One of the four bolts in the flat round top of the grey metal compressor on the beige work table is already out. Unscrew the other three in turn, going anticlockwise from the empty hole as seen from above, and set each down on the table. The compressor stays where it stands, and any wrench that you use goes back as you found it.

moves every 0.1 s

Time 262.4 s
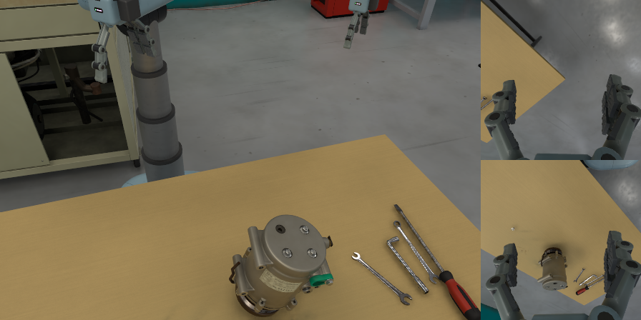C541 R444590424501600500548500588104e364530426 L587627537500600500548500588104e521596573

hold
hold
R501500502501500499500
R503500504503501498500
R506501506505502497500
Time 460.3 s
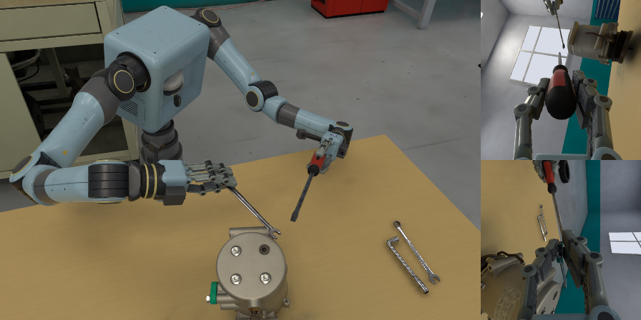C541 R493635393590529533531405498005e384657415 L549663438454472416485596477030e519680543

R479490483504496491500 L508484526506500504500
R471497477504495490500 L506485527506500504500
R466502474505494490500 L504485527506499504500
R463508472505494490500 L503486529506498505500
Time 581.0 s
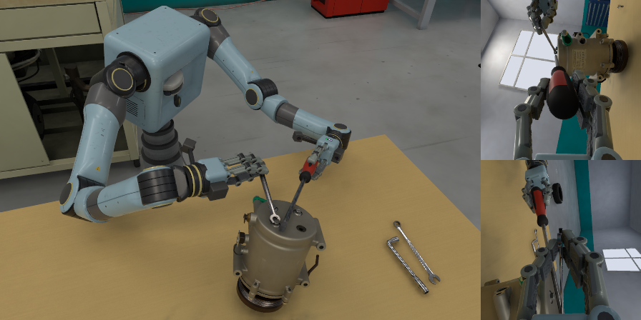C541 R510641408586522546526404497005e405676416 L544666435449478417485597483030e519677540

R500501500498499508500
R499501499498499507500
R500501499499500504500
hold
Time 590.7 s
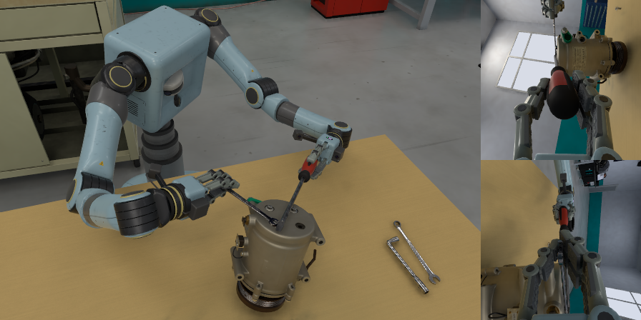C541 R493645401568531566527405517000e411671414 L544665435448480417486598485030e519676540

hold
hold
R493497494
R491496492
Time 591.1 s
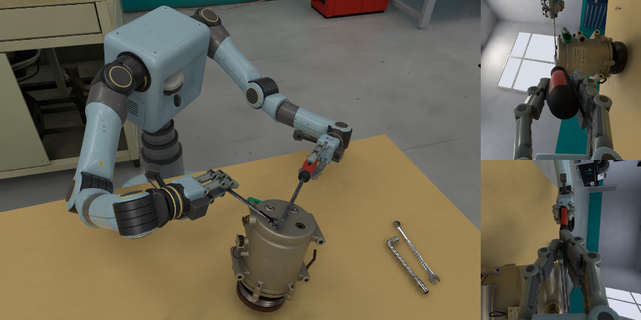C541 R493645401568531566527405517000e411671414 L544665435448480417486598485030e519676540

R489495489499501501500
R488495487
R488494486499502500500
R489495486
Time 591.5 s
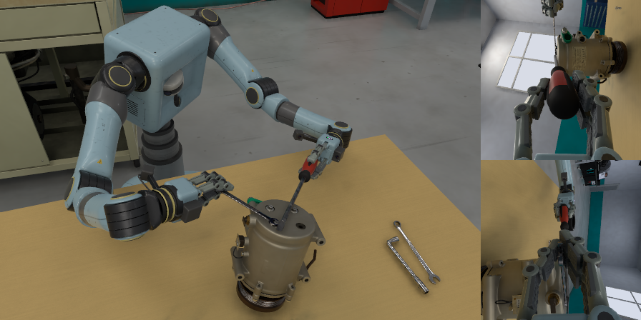C541 R490644397569532565527405518000e410669414 L544665435448480417486598485030e519676540

R490495487499502500500
R491496488
R495498493
hold
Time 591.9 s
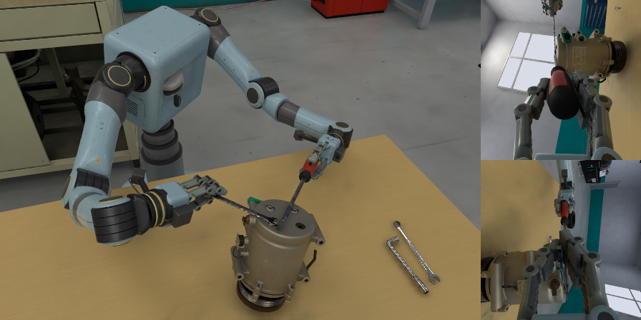C541 R487642393570533564527406519000e410667413 L545665435448480417486598485030e520675540

R500499500 L500499500
hold
hold
hold
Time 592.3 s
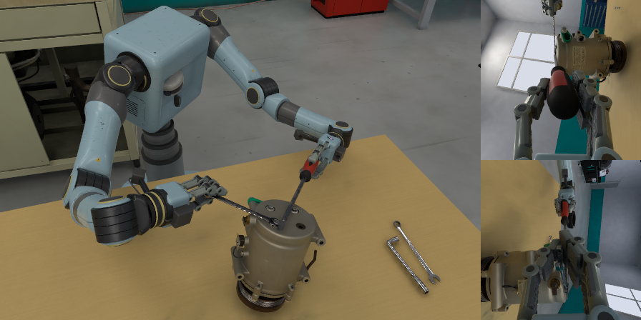C541 R487642393570533564527406518000e410666413 L545665435448480417486598485030e519676540

R500498501499500501510 L500500500
R500498501499501502507
R500497501498500503500
R500497501498500503500
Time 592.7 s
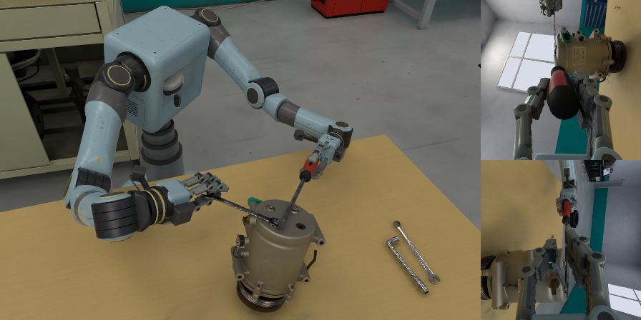C541 R487642393569536563530407520013e411666413 L545665435448480417486598485030e519676540

R500496500497500502500
R499498497496501502500
R498498495496502501500
R497498493497504500500
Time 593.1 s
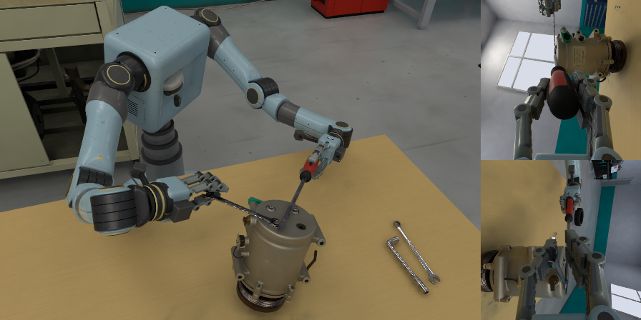C541 R487641392569540560532408524013e413664413 L545665435448480417486598485030e519676540

R497498492497505499500
R497499492497504499500
R498499494498503500500 L500499500
R498499496499502500500
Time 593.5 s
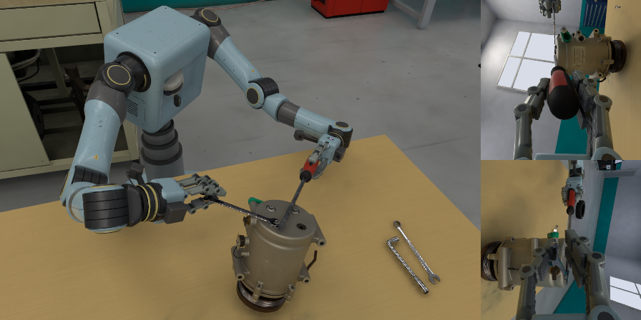C541 R486641389572542555533409525013e410664412 L545665435448480417486598485030e519676540

hold
R499499499
hold
hold
hold
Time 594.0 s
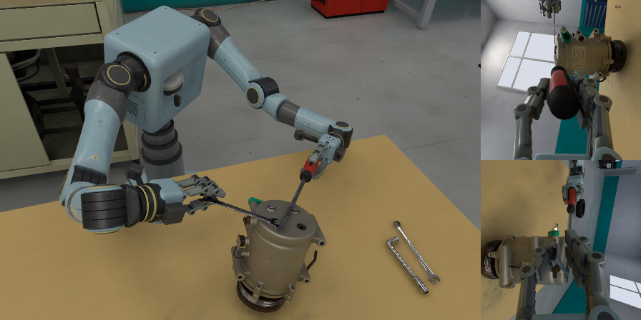C541 R486641388573541554533409525013e410663412 L545665435448480417486598485030e519676540

R499499500500501499500
R499498499499502499500
R498497497499503499500
R498496495498504499500
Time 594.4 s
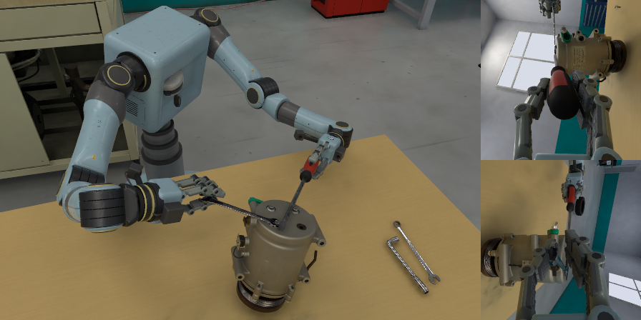C541 R486640388574541552533409525013e408663412 L545665435448480417486598485030e519676540

R497497494499505499500
R497497495499505499500
R497497496499504499500
R498497497
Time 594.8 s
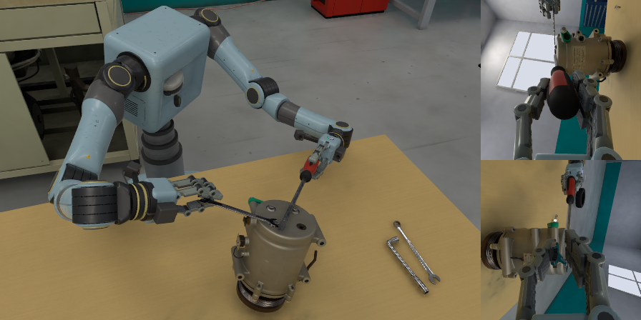C541 R485640386578541548533409524013e403662412 L545665435448480417486598485030e519676540

R499498499499501499500
hold
hold
hold
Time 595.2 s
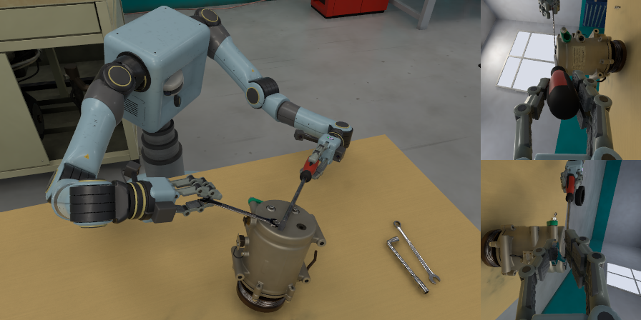C541 R485639385579541546533409525013e403662412 L545665435448480417486598485030e519676540

hold
R500500502500499501500
R501500505500499502500
R502501509501497502500
R503502511502496501500
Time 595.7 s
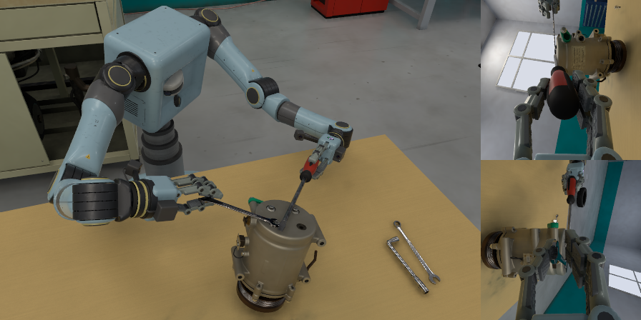C541 R485639387577542547534409525013e404663412 L545665435448480417486598485030e519676540

R503502510502496501500
R503502508502496501500
R502500505502497501500
R502500502501498501500
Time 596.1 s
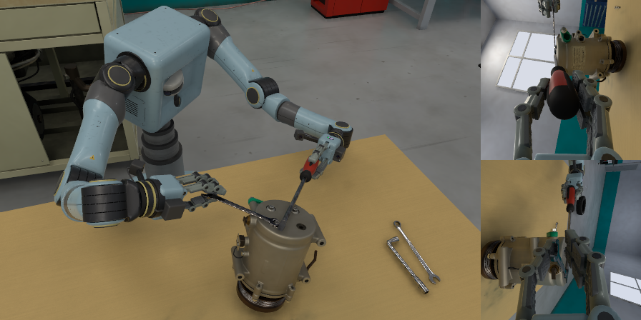C541 R486640390574542553534409524013e407664412 L545665435448480417486598485030e519676540

R500500499
R499499497500499500500
R497498495500499499500
R497497493499499499500
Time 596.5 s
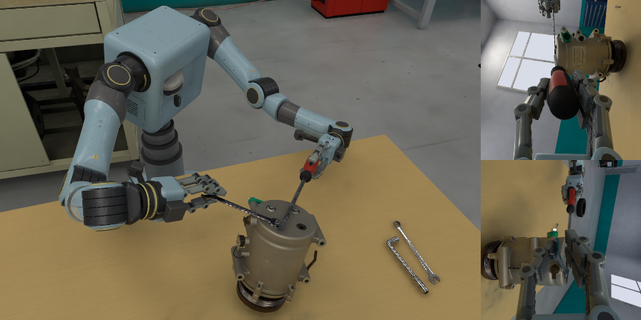C541 R486640389573542554534409524013e409663412 L545665435448480417486598485030e519676540

R497497492
R498497492499500499500
R498498493499501499500
R498498495498501499500
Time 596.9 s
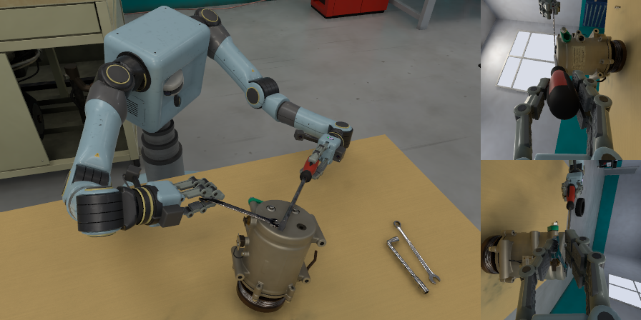C541 R485640385574541554532409526013e412662412 L545665435448480417486598485030e519676540

hold
hold
R500499500
hold
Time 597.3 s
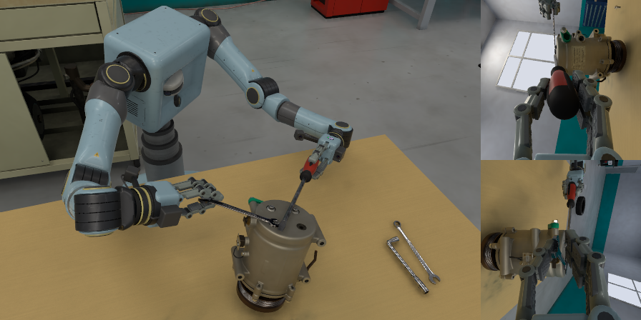C541 R485639385574542553532409527013e411662412 L545665435448480417486598485030e519676540

hold
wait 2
R499499499500502500500
R499499498499503499500
R498498497499503499500
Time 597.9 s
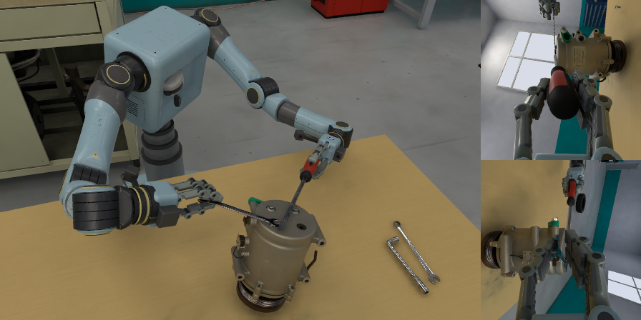C541 R485639384575542551533409526013e410662412 L545665435448480417486598485030e519676540

R498498498499503499500
R498498498499503499500
hold
R499498500
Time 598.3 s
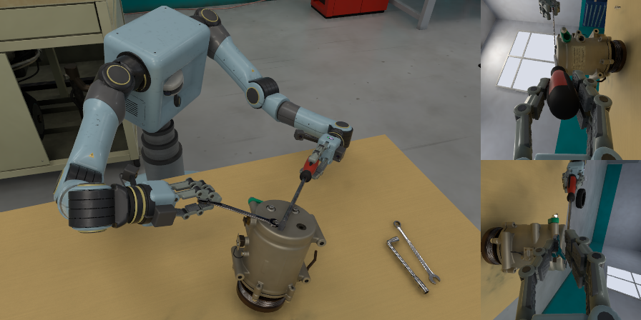C541 R484639383577542548533409526013e407662412 L545665435448480417486598485030e519676540

R500499500
R500499500
hold
hold
R499500500500500500487
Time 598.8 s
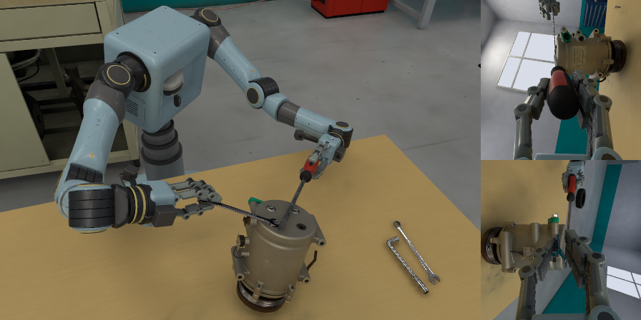C541 R484639383577542548533409526013e407662412 L545665435448480417486598485030e519676540

R499501500
hold
R499500500
hold
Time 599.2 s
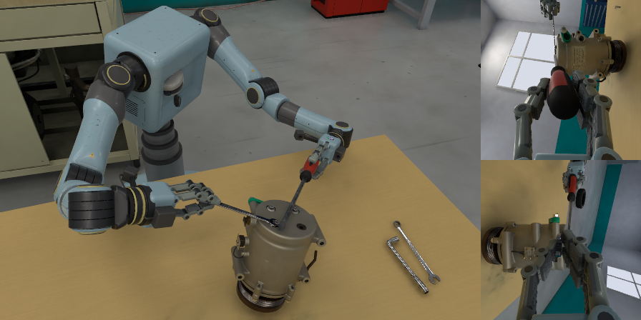C541 R484639383577542548533409526004e407662412 L545665435448480417486598485030e519676540

hold
hold
R500500503500502500500
R501501505501505499500
R501501507501507498500
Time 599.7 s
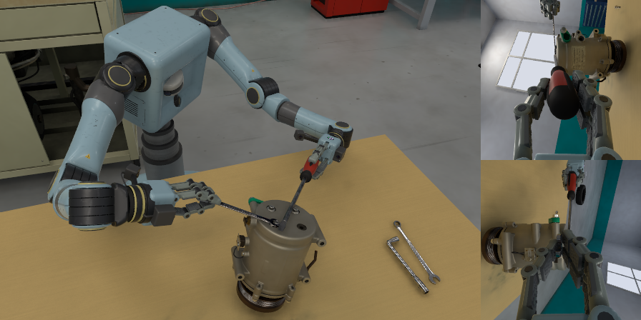C541 R485640384580541544533409524004e404662412 L545665435448480417486598485030e519676540

R501501507502507498500
R502501507502506498500 L500499500500500501500
R502501506501504499500 L500499500499500501500
L500499500498500501500
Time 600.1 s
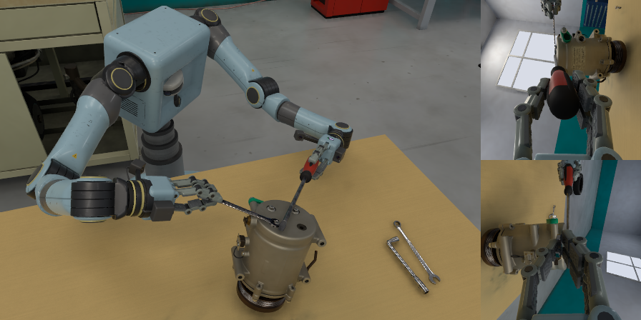C541 R486640386584538539533408521004e392661414 L545665435448479417486598484030e520675540

L500498501498500501500
R500500501501500500500 L500499501498500501500
R501500500
hold
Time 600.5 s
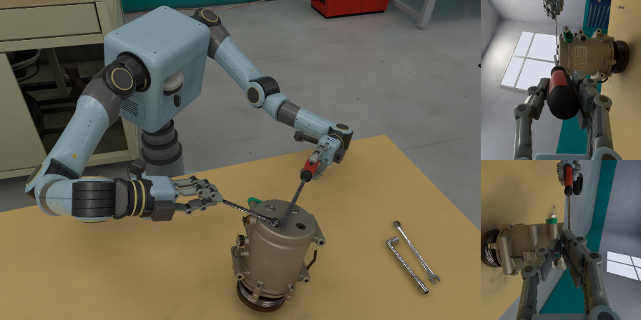C541 R486640386584538539533408520004e392661414 L545665435449477417485597483030e520675540

R501499500 L499498500
hold
hold
hold
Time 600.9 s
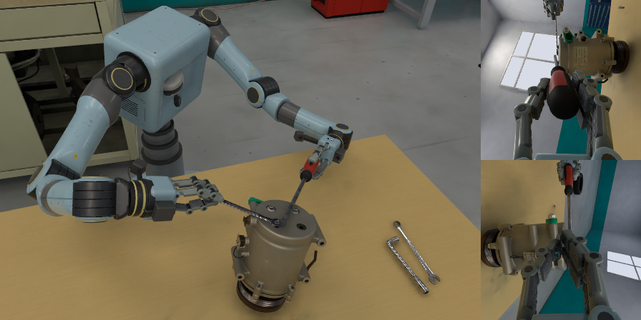C541 R486640386584538539533408520004e393661414 L545665435448477417485597483030e520675540

R499499500500499500500 L500493503500499501500
R499499499500498500500 L501487506
R498498497501497500500 L503481512501498502500
R498498496501496501500 L505479518502498503500
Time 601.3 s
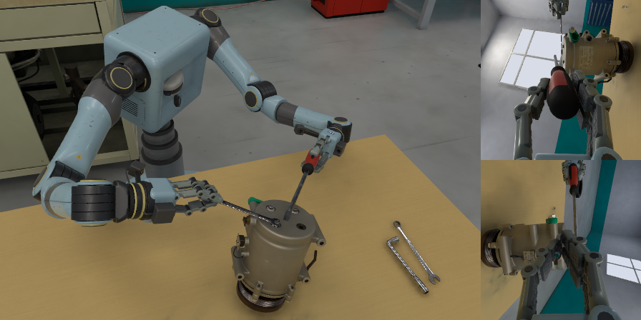C541 R486640385582538542532408520004e395662413 L546660438451478416483597484030e518679541

R498497495501495501500 L507479526504497504500
R499497495501495502500 L508481531504496504500
R499497494501494502500 L509485536505495505500
R499498495501494501500 L510489538505496505500
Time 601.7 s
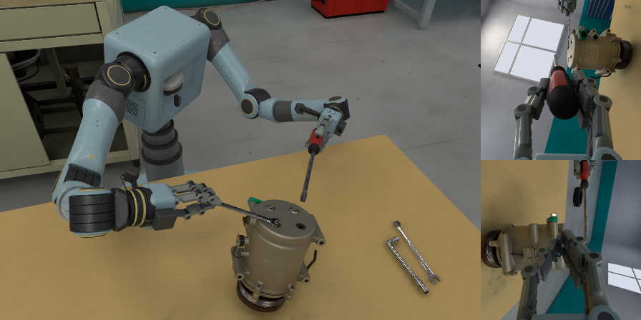C541 R485639382578539549532408521004e406662412 L549654451458482411478597491030e515690546

R499498495501495501500 L510493536505496505500
R500498496501496501500 L509495532504496505500
R500498497501496501500 L506497524503497504500
R500499499500497501500 L504498516502499502500
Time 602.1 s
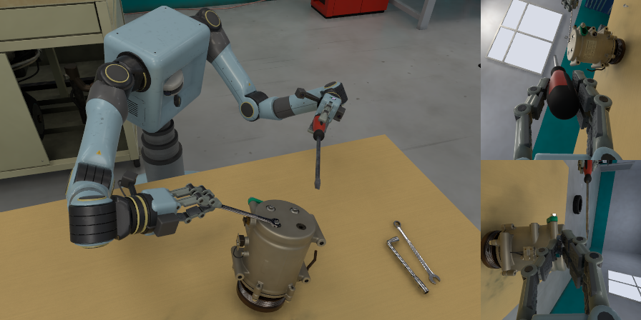C541 R485639381575539554532408522004e414660412 L553652462463485408473596495030e514697553

R500499500500498501500
L501499503500500500500
R500500501
L500499501
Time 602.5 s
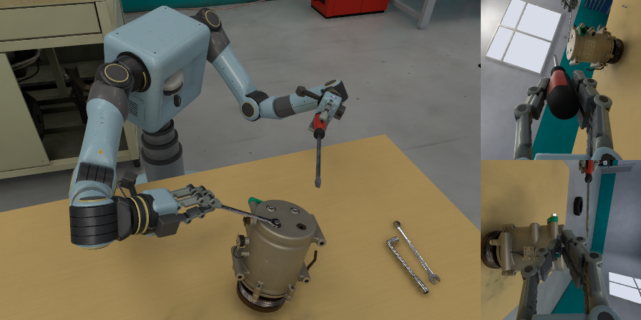C541 R485639380574539554532408522004e416659411 L553652463463486408473596496030e515698554

hold
R498500502
R497500502499499500500
R495502503498499499500
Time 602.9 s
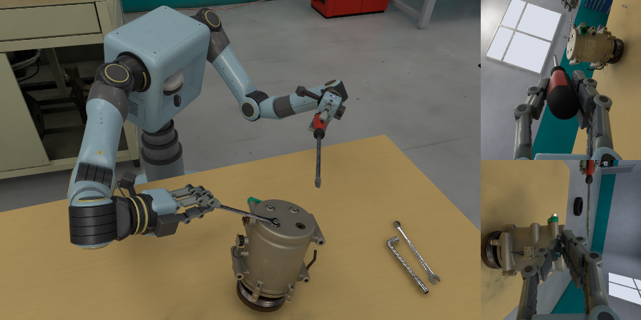C541 R484639381574539554532408523004e415659411 L553652463463486408473596496030e515698554

R494502504498499498500
R492504505498499497500
R490505505497498497500
R489506505497498496500
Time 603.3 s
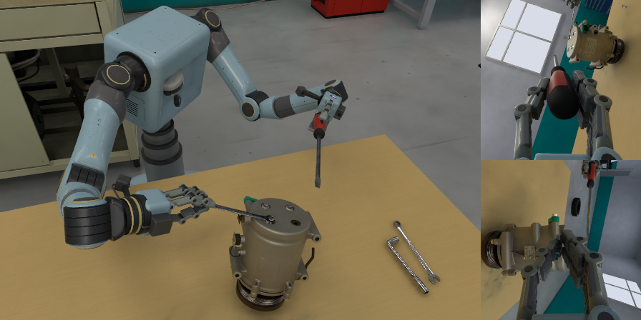C541 R482641382575538554528408527004e409661412 L553652463463486408473596496030e515698554

R487506505497498495500
R486507504498498494500
R484508502498497494500
R483509500499497494500
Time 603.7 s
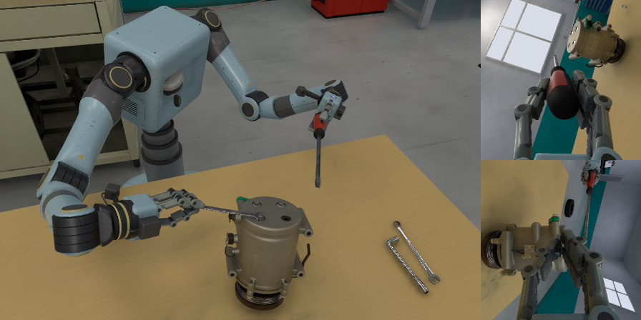C541 R476644384576533556518407531004e398662413 L553652463463486408473596496030e515698554

R482509499499497493500
R481510498500497493500
R481510496500497493500
R482510494501498493500
